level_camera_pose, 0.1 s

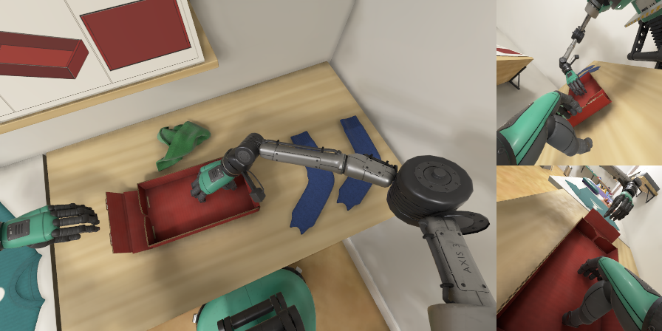R -90 660 184, -1 100 1, -94 -1 -34, 81, tips 16 -3 124, 21 92 125, 4 95 125, -13 95 122, -28 95 107. L -403 587 65, 39 91 13, -86 41 -30, 54, tips 15 -13 125, 21 -80 126, 4 -83 125, -13 -82 122, -27 -83 109. Base. Camera 676, 0 93 38, 100 0 0
R477665296499600501406499466081t500500500i500500500m500500500r500500500l500500500 L399647266539591513414541470054t500500500i500500500m500500500r500500500l500500500 B500500500

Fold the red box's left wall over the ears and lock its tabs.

R479670296501600500406501465078t499504500i500502500m500499501r500501500l500501500 L399649267540591513414542470050t500498500i500503500m500505500r500504500l499502500
